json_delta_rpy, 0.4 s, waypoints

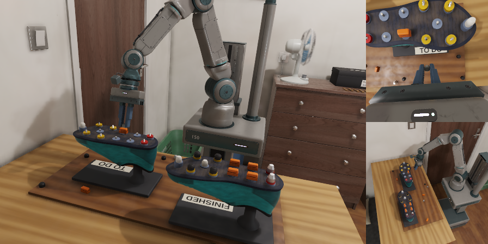R 439 -265 985, 31 2 -95, 5 -100 0, 14. Base. Camera 1203 183 1334, -89 -27 -36, -31 95 6

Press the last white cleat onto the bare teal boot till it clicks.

{"arm": {"position": {"x": 46.7, "y": -13.6, "z": 65.8}, "rotation": {"roll": 0.1, "pitch": 0.4, "yaw": 0.1}, "grip": 0.00}, "base": {"forward": -0.1, "left": 0.0, "turn_left": 0.0}}
